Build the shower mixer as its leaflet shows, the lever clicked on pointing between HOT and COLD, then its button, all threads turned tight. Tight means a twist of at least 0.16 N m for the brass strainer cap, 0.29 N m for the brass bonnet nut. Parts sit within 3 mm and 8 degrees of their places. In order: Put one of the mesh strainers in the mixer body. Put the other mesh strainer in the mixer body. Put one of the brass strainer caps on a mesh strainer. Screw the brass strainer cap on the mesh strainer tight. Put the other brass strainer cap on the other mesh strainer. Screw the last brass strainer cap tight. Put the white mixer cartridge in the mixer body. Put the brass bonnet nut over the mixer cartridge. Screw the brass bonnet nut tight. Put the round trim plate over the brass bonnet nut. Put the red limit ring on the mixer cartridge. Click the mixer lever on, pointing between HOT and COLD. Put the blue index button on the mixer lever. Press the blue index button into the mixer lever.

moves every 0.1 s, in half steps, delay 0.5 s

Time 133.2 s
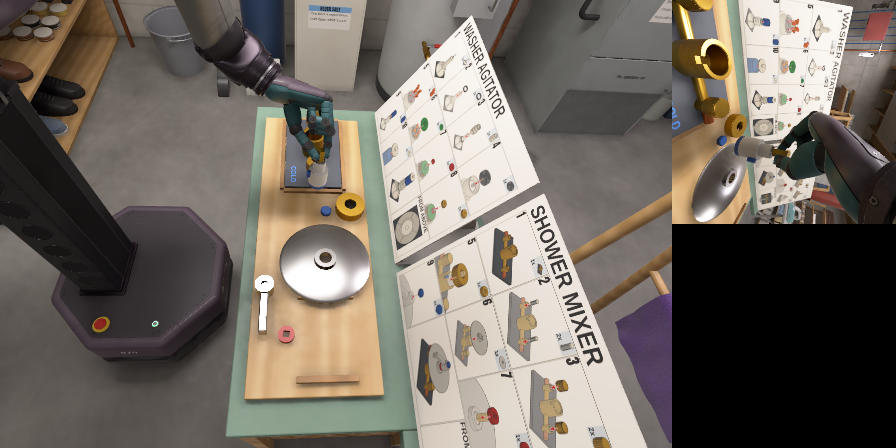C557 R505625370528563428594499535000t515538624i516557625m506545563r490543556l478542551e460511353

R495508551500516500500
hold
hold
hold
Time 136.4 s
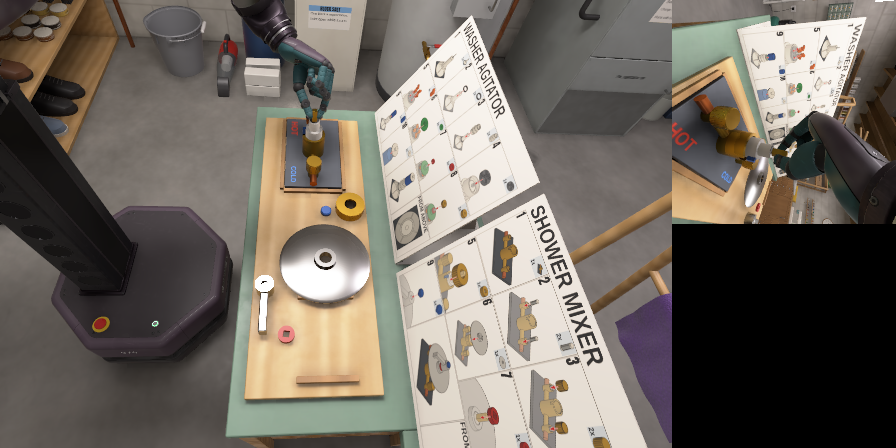C557 R502634401506563423600496505000t516538624i516557625m506545563r490543556l478542551e471531383

Rt501511496i501489496
Rt500499500i500501500
Rt500497500i500503500
Rt500496500i500504500
Rt500492500i499507500m500500502r500498502l500499501
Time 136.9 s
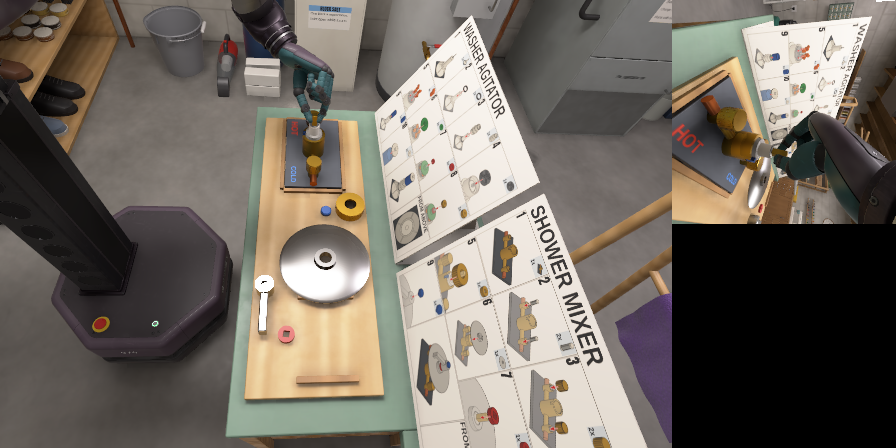C557 R503636401506563423600496505000t516538624i516557625m506545563r490543556l478542551e471532383

Rm500499507r500498506l501498505
Rm500499505r500499505l500498504
Ri500501500m500497505r500500503l501498506
Rm500498504r500500505
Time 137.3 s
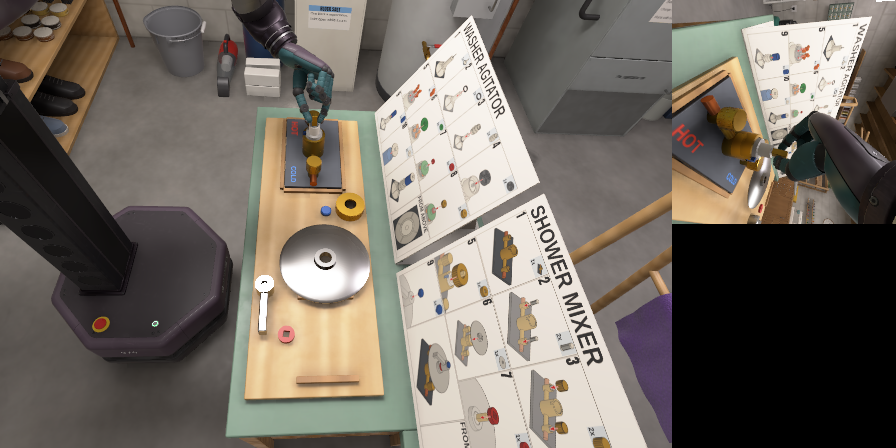C557 R503636401506563423600496505002t516535624i516559625m506545563r490543556l478542551e471532383

Rl501500504
R498490500m500500502r500499503l500500502
R498476502m500501502r500500502
R497458506e499472488
